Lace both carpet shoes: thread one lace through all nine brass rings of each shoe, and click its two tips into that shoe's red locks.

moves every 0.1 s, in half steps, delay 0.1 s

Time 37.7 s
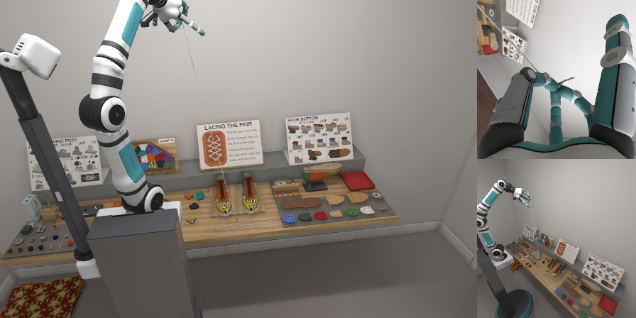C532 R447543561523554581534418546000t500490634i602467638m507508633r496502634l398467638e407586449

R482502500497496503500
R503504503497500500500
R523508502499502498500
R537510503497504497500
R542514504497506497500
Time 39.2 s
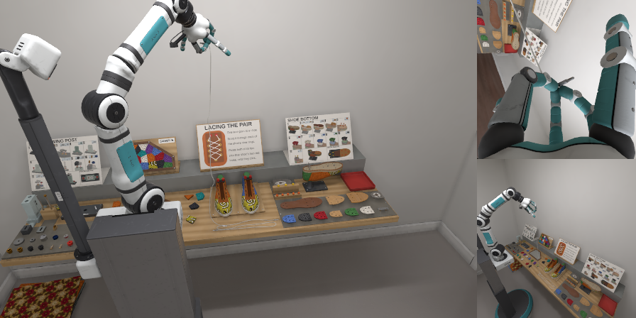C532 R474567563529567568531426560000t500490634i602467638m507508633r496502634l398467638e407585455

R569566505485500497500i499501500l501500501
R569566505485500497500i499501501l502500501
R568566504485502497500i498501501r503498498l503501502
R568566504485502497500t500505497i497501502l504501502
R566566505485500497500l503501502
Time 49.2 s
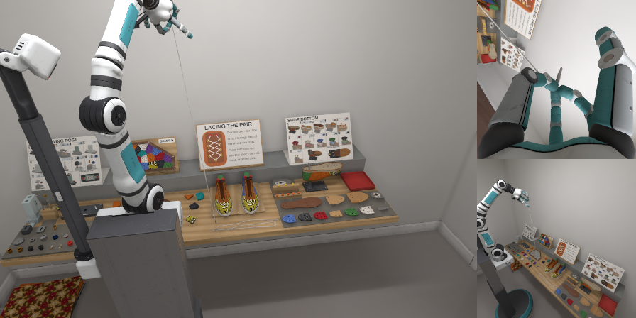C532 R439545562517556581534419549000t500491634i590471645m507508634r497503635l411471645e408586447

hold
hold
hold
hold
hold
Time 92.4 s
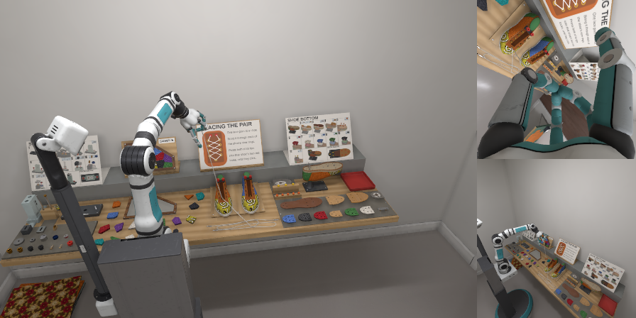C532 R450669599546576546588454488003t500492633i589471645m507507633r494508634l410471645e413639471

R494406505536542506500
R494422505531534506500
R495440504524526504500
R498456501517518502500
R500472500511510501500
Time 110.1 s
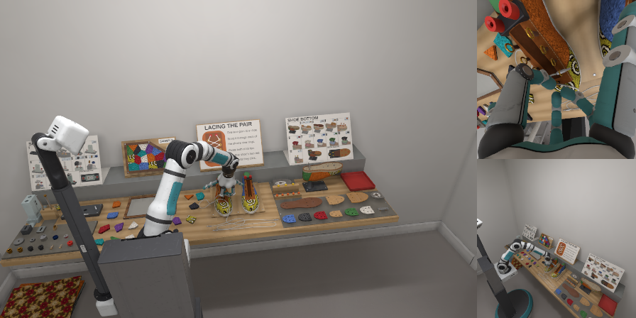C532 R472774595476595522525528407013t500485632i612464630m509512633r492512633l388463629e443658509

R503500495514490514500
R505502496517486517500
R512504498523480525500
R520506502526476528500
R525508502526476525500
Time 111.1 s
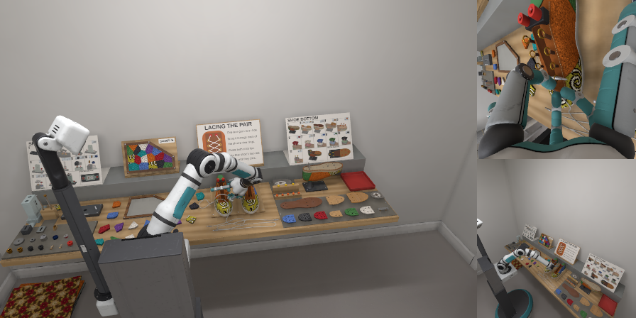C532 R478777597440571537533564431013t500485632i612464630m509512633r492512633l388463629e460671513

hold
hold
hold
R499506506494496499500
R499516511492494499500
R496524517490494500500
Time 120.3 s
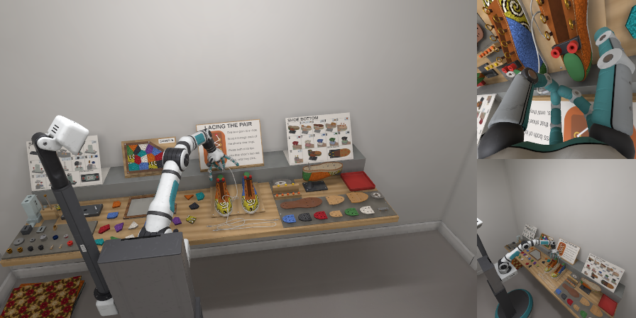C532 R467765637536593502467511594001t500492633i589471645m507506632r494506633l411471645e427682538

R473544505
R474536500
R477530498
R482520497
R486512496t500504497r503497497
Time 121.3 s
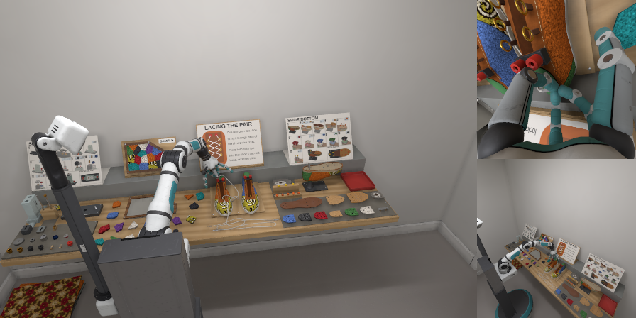C532 R459776637536593502466511594003t500491633i589471645m508507633r493507634l411471645e424685540

R502498499499500498500t500497500m502503500r498503500
Rt500495500i511497494m501504500r498505499l489496494
R500498497i513496492l487496492
Ri516495490l484495490
R500496497i514495490l486495490
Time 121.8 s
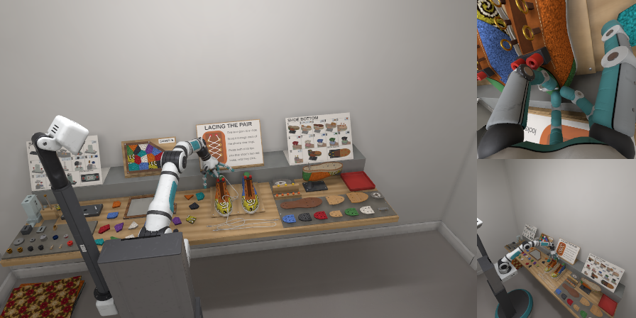C532 R459775637536593501466512593012t500486633i601467638m509511633r491511632l399467638e423685540

R496488495i510497492l490496492
R493478498501500502500i506498495l494498495
R496480498504506507500i504499497
R504486499506514513500l498500498
R514492499508522519500l499500499
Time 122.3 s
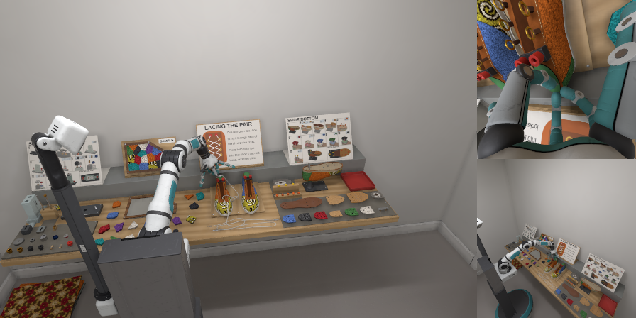C532 R458772637532595502470508595013t500486633i613463629m509511633r491512633l388464630e424684539

R520494499508530525500
R523496499507534528500
R521498501507534530500
R522496498504532530500
R522496498503532529500
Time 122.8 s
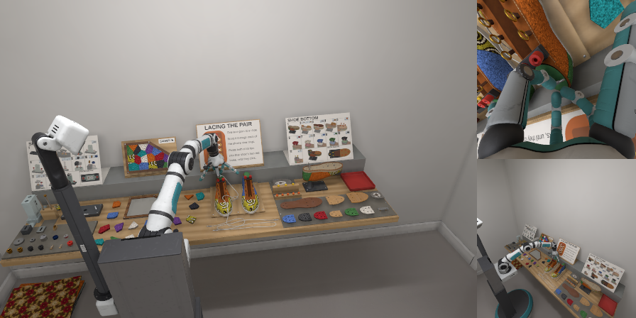C532 R463772638510599502496498600013t500486633i613463629m509511633r491512633l388464629e431687540

R516498497502526524500
R512498498501520517500
R506496498500510510500
hold
R499498498500500500500
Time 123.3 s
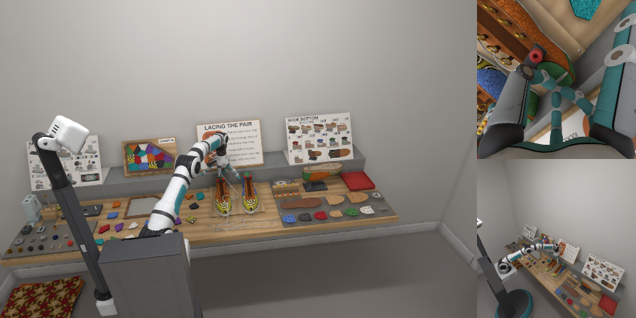C532 R465771638494600503515498599013t500486633i613463629m509511633r491512633l388464629e438692540

hold
hold
hold
R499502496501506504500
R501506494503512510500
R502508496503514510500
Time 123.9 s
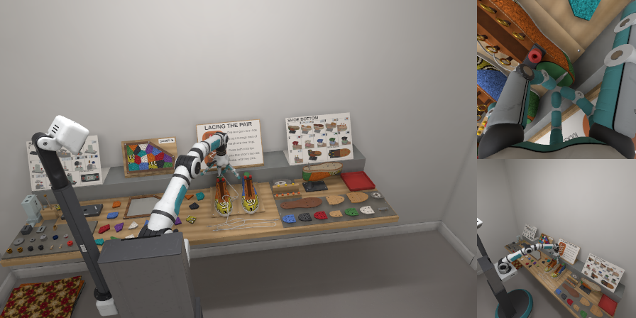C532 R465772638492600503518498598013t500486633i613463629m509511633r491512633l388464629e439692540

R500510497501510507500
R499514498501504504500
R499514498
hold
hold
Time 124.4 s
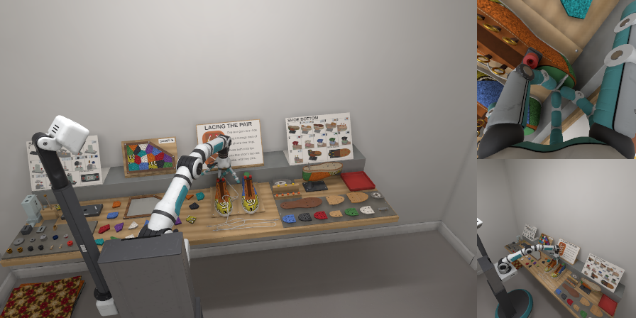C532 R465775638487599505524498597012t500486632i613463629m509511633r491512633l388464629e440693540

Rt500501501m498499500r501499500
Rt500504501m496496500r503496500
hold
Rt500504501m497496500r503496500
Rt500504501m496495501r504496500
Rt500499500m499499499r504495500
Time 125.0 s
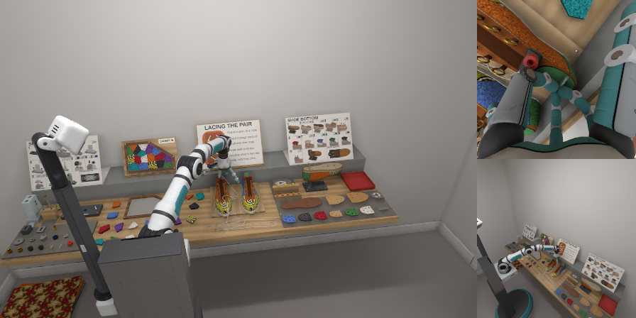C532 R465775638487599505523498597004t500491633i613463629m506508634r493508634l388464629e440693540

Rr505494500
Rr506494499
Rm498499498r504498498
Rt500503498i499500501m496497497r503498496l501500501
Rt500505497i496501504m495496496r504496494l504501503
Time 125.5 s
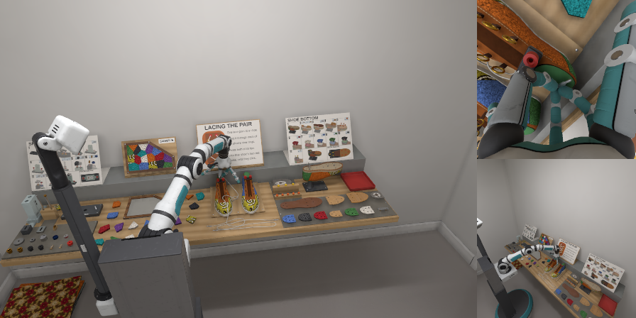C532 R466775638488599505523498597002t500490633i613463629m507507634r495505635l388464629e440693540

Ri493502506m495496496l506502505
Ri493502506l506502505
R497490497i494502505l506502505
R497482497i494502505r505497496l506502505
R497474497i494502505l506502504
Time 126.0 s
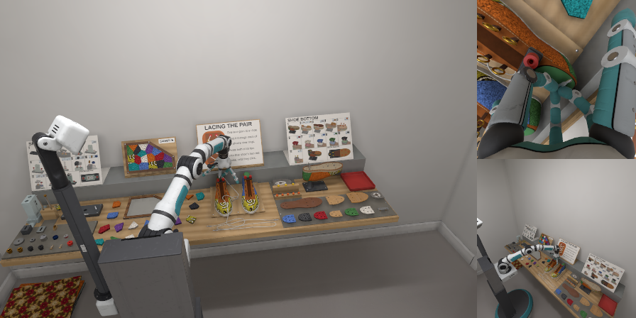C532 R466775638487599505523498597001t500491632i605466636m507507633r494504634l394466635e440693540

R499472496l506502504
R500472497l506502504
R500476497l507502504
R500484497l507502504
Rl507502504
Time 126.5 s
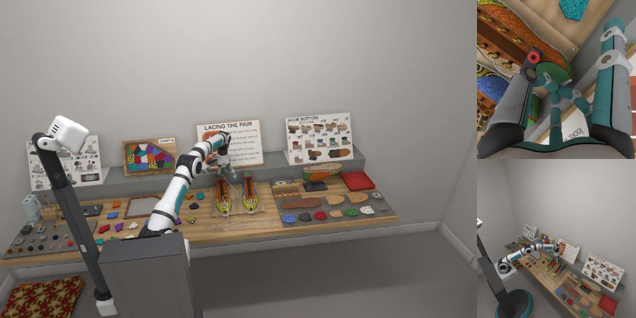C532 R465768638487599505523498597001t500491632i600468640m507507633r494504634l405469642e440691539

Rl505502503
hold
hold
R499490493500502500500
R500484487500504497500
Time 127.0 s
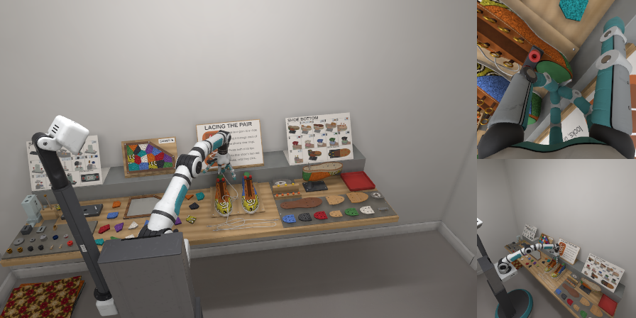C532 R465767637487599505524498597001t500491632i600468640m507507633r494504634l411471645e440690539

R503486472504506492500
R504496455507510489500
R507500440510512487500
R509506433510512484500
R509508435510510487500
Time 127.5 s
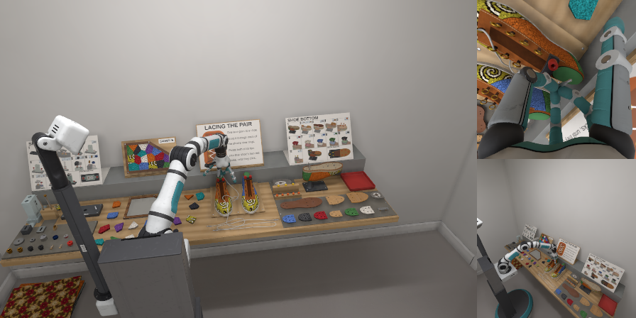C532 R467767626499599512532489594001t500491632i600468640m507507633r494504634l411471645e436671527

R507508445509508492500
R507506458506506495500
R506504469505504496500
R506506466503504495500
R506508456505504493500
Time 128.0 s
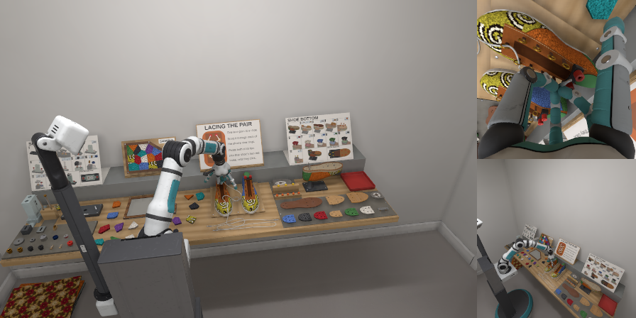C532 R469769615505598518536481591001t500491632i600468640m507507633r494504634l411471645e434661518

R508512444504508489500
R510518437503514485500
R510520443502514483500
R506518454500512484500
R501520473501508489500
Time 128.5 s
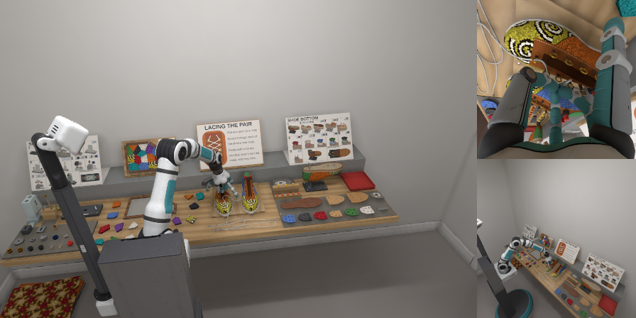C532 R472774601520596520542474587001t500491632i600468640m507507633r494504634l411471645e431655510

R498522491501506494500
R497524503
R496520508
R497512505
hold
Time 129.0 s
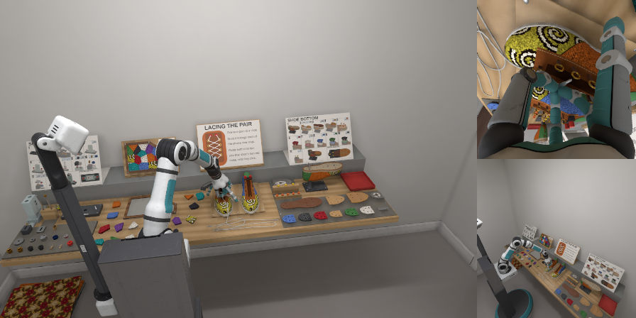C532 R471780601522596519544473586001t500491632i600468640m507507633r494504634l411471645e431657513

hold
hold
hold
hold
R494500499502500499500
R490502500503500500500
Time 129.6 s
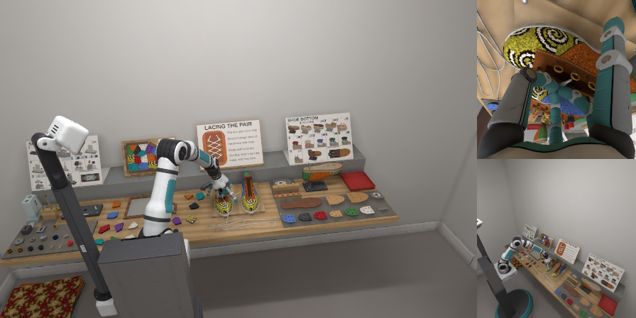C532 R471780601523596519544472586001t500491632i600468640m507507633r494504634l411471645e430657513

R488500502504498502500
R494498502506496501500
R497498503506492501500
R498498501507490502500
R498500501508490501500
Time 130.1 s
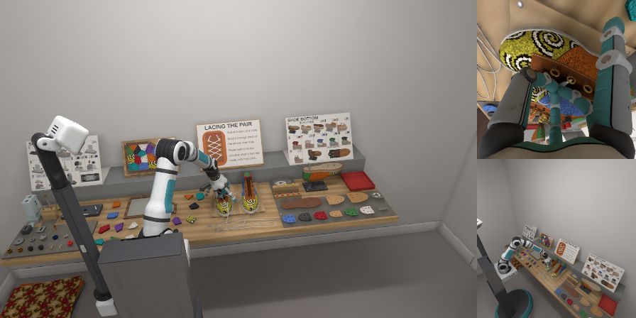C532 R469780602521595523541470586001t500491632i600468640m506507633r494503634l411471645e430656513

R498500501508490501500
R498500501507490502500
R498502501507490502500
R498502501508490501500
R500502503508490501500
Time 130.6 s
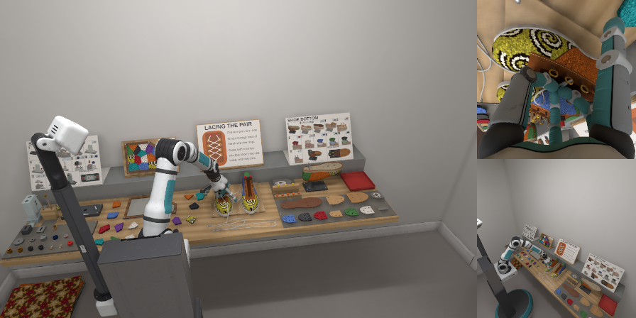C532 R469780603518593533533463587001t500491632i600468640m506507633r494503633l411471645e431655510

R501502502507490502500
R501502502507490502500
R500502503508490501500
R500502503508490501500
R498502501508490501500
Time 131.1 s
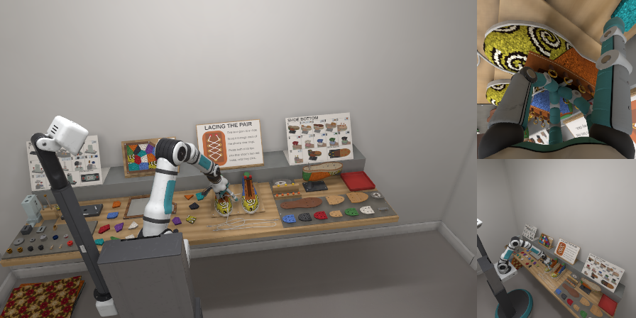C532 R468780603514590540526457587001t500491632i600468640m506507633r494502633l411471645e431654509

R498502501507490502500
R498502501507490502500
R500502500508490504500
R500502500508490504500
R500500500508490504500
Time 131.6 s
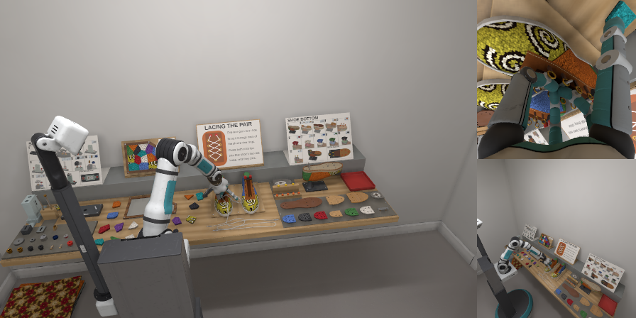C532 R467780604509587549518451585001t500491632i600468640m506507633r494503633l411471645e433654508

R500502500507490505500
R500500500508490504500
R498500501508490504500
R497500500508490504500
R497500500508490504500
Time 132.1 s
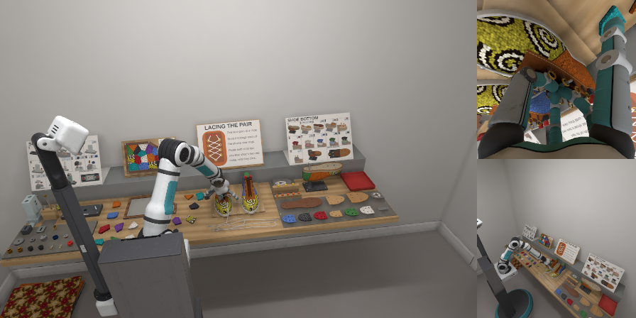C532 R467780605503584554513446583000t500491632i600468640m505507633r494503633l411471645e435654507

R496498498508490504500
R496498498508490504500
R496498498508490504500
R494500499508488504500
R494498499508488504500
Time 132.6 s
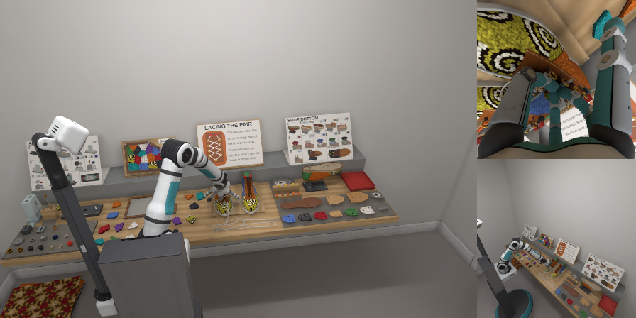C532 R467780605494579561508440579001t500491632i600468640m504508633r494503633l411471645e438655507

R494498499507490502500
R493498498507490502500
R492500499507488505500
R492500499507490505500
hold
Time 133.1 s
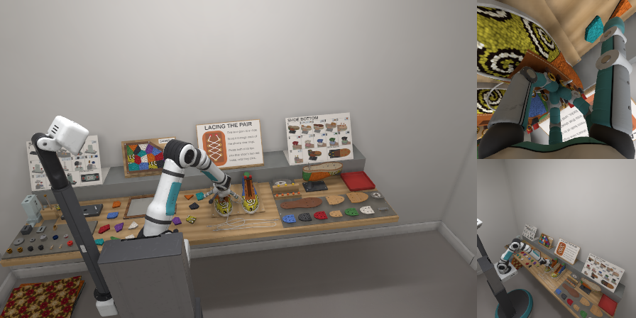C532 R465780605485575565502435576001t500491633i600468640m505508633r494503633l411471645e440656508

hold
R499498498500498500500
hold
hold
Rm498496497r505499497l499500499
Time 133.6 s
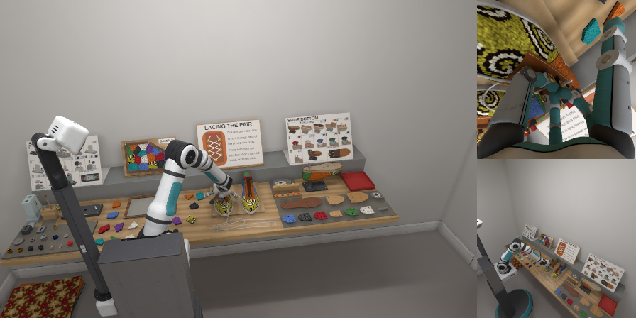C532 R465780605483574565501434575001t500491633i600468640m505507633r494503633l411471645e441657508

Rt500501498i503499497m499498498r503501498l494498497
Rt500498499i509497493m502502499r500505499l485495491
Rt500495500m503504499r498508499l483494489
Rt500495501i509497492m503504500r498508500l485495489
Rt500495501i506498495r498507501l489496491
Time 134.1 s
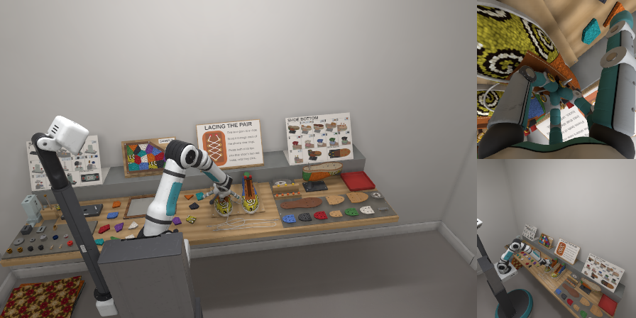C532 R465780605483574565501434575006t500488632i608465634m507510632r493507631l396466636e441656508

Rr497506502
R500488500499500498500r497505503
R497476500496500495500t500498501i504499496r497504502
R495474497491500486500t500500501i503499497r499501501
R492478494486498480500t500501500r500499500
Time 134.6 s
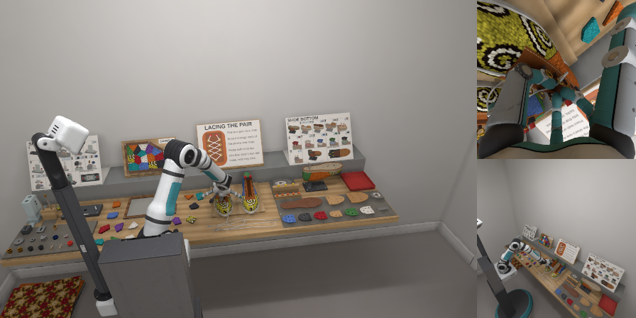C532 R465777606485576564499435576016t500484633i611464631m509512633r491514633l388463629e438654506

R492484494485498479500t500502500i503499497r501498500
R493488495485498479500
R495490497485498479500
R495490497486498480500
R495492497488498479500
